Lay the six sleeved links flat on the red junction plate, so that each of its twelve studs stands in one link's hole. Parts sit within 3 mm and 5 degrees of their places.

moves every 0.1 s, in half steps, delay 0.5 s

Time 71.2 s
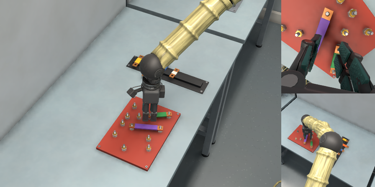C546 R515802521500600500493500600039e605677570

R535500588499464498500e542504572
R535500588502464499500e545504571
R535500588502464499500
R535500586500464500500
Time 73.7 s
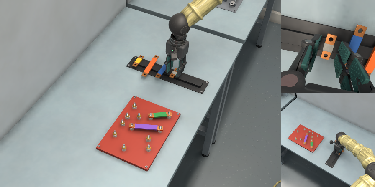C546 R541813588501600500414501551039e635686620

R501500498500500500473
hold
hold
hold
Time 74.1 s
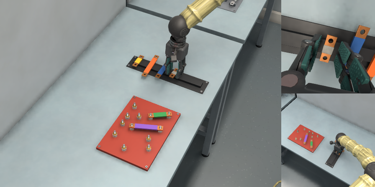C546 R541815588501600500414501551039e634687620

hold
R500498500
hold
hold
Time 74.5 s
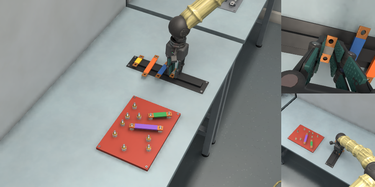C546 R542815588501600500414501551021e634687620

R500500500
R500496500
R500480500
R499462498
R493454489e508480498
R484454477e498486492
R469466459
R455478439500498500500
R442488422
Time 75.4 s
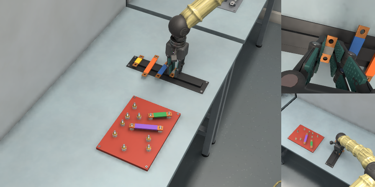C546 R541812588501600500414501551021e636685620

R436494413500498500500e439516440
R435500411500496500500e441524439
R435500411e442524437
R435500411501498502500e443524432
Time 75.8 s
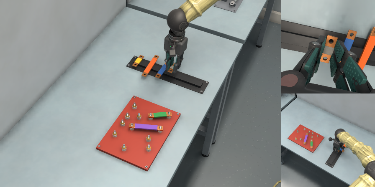C546 R537804582501600500414501551021e631682615

R433500410501496502500e444528428
R433500410e447530425
R433500410e448532421
R434500412501498502500e452534418
